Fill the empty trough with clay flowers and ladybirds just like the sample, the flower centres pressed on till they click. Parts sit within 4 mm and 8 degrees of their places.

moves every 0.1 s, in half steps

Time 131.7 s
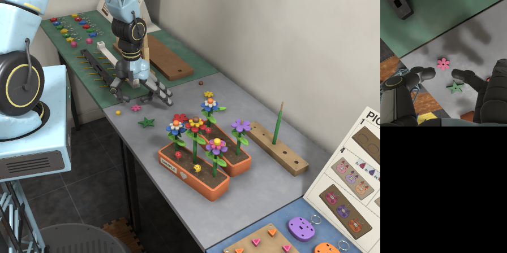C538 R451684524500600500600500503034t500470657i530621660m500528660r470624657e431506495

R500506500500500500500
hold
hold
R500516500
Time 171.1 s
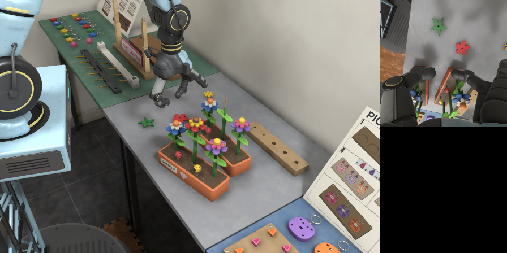C538 R485659491501600500564499577033t500471658i530624657m500527660r470625657e442489459

R422560540500490500500
R422560540500490500500
R424560539501490502500
R431562535501492502500
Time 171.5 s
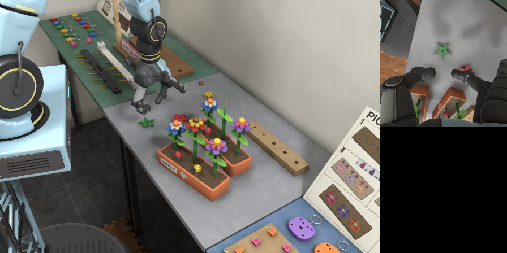C538 R467673501500600500558500582033t500471658i530624657m500527660r470625657e442495472

R449562524500494500500
R467558516500496500500
R485544506
R496530501
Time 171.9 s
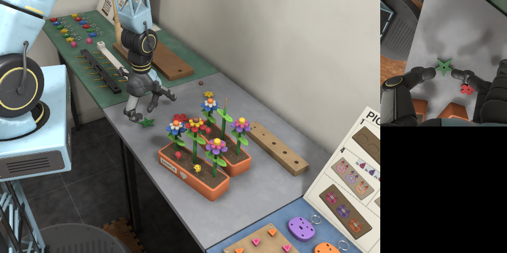C538 R461684503500600499556500583033t500471658i530624657m500527660r470625657e444503484

hold
hold
hold
hold
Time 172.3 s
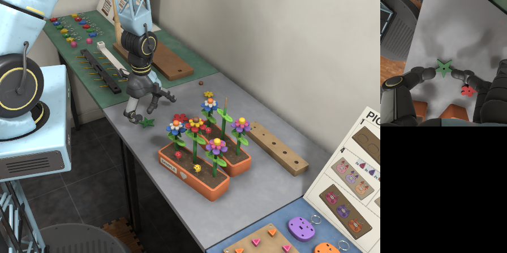C538 R461685503500600500556500583033t500471658i530624657m500527660r470625657e445504485

R501516502
R501530504
R501532504
R501524502t500503500m500498500
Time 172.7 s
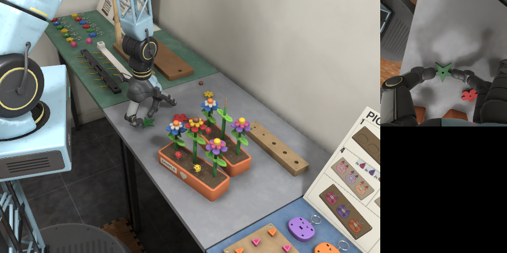C538 R461689504500600500556500583033t500471658i530624657m500527660r470625657e448508488

R500514500t500507500m500495500
R502508499m500495500
Rt500504500m500495500
Rt500498500m500499499
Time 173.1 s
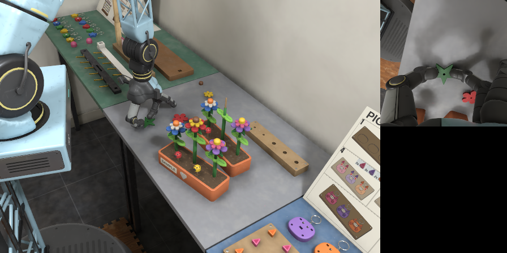C538 R461691504500600500556500583024t500476658i530624657m500523661r470625657e449509489

Rt500499499i500497502m500495497r500497503
R500502500t500501498i500493506m500495497r500493506
R500496500t500503498i500493506m500495498r500493506
R500486500t500503499i500492506m500496499r500492506
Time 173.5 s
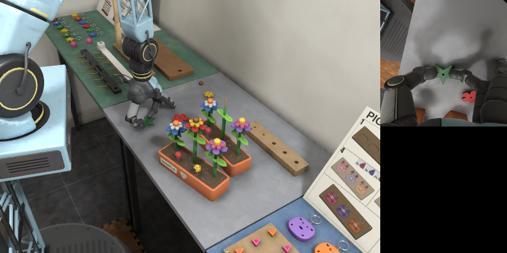C538 R461690504500600500556500583024t500474657i530618663m500522660r470618662e448509489

R500474500i500492506r500492506
R501460498i500492506r500492506
R508438493500504500500t500503499i500492505r500492505
R519420488500506500500i500494504m500495498r500492505
